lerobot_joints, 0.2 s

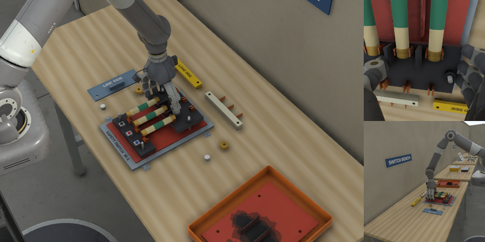R joints -19 47 -2 105 -21 36 -79, 571 122 931, 1 -14 -99, -14 98 -14, 118, tips 0 -72 177, 30 69 178, 0 69 178, -30 70 178. Torso joints 909. Base. Camera 136 -1093 2293, 25 61 -75, 91 -42 -4
{"j1.pos": -18.9, "j2.pos": 46.7, "j3.pos": -1.8, "j4.pos": 104.6, "j5.pos": -21.4, "j6.pos": 36.1, "j7.pos": -79.1, "grip.pos": 78, "thumb_x.pos": 0.0, "thumb_y.pos": -72.4, "thumb_z.pos": 176.6, "index_x.pos": 30.3, "index_y.pos": 68.5, "index_z.pos": 178.2, "middle_x.pos": 0.0, "middle_y.pos": 69.1, "middle_z.pos": 178.1, "ring_x.pos": -30.3, "ring_y.pos": 69.7, "ring_z.pos": 178.1, "t1.pos": 908.9, "forward.pos": 0.0, "left.pos": 0.0, "turn_left.pos": 0.0}

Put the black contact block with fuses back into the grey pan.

{"j1.pos": -19.5, "j2.pos": 47.3, "j3.pos": -2.2, "j4.pos": 104.3, "j5.pos": -21.6, "j6.pos": 36.1, "j7.pos": -78.7, "grip.pos": 68, "thumb_x.pos": 0.0, "thumb_y.pos": -25.5, "thumb_z.pos": 173.6, "index_x.pos": 30.3, "index_y.pos": 41.4, "index_z.pos": 178.3, "middle_x.pos": 0.0, "middle_y.pos": 41.9, "middle_z.pos": 178.1, "ring_x.pos": -30.3, "ring_y.pos": 42.4, "ring_z.pos": 178.2, "t1.pos": 910.4, "forward.pos": 0.0, "left.pos": 0.0, "turn_left.pos": 0.0}
